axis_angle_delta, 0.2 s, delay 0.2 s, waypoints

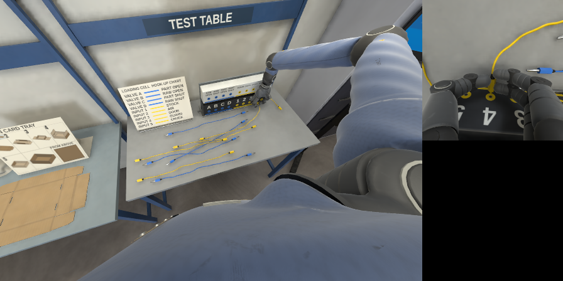R 819 -631 44, 5 -2 -100, -3 100 -2, 4, tips 0 -15 159, 15 10 160, -15 13 161. Base. Head -17 57. Camera 124 -30 841, 51 -15 -85, -29 -96 0

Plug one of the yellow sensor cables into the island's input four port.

position: 1.3 0.0 0.1; rotation: -0.08 -1.00 -0.06 0.5; gripper: 0.0; thumb: 0.0 2.1 -1.4; index: 0.0 -1.7 -1.1; middle: 0.0 -2.2 -1.4
base: 0.0 0.0 0.0
head: 0.1 -0.1
